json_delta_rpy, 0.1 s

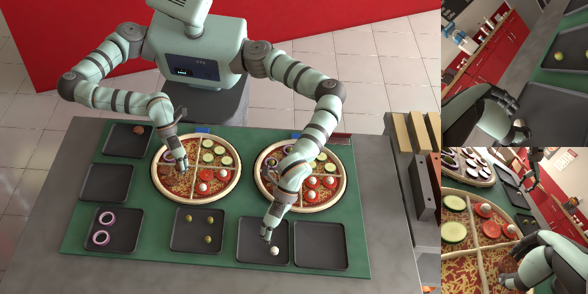R 506 56 59, -1 0 -100, 76 66 -1, 30, tips 13 17 104, 18 60 105, 4 60 105. L 685 365 72, 0 -1 -100, -97 23 0, 32, tips 13 -17 105, 17 -61 105, 3 -61 105. Base. Camera 1321 387 1140, -64 -16 -75, -23 97 -1

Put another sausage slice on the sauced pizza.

{"right": {"position": {"x": 1.7, "y": 3.3, "z": -5.8}, "rotation": {"roll": 0.0, "pitch": 0.0, "yaw": -0.6}, "grip": 0.19}, "left": {"position": {"x": 7.8, "y": 6.1, "z": -3.7}, "rotation": {"roll": 0.1, "pitch": 0.0, "yaw": 1.7}}}
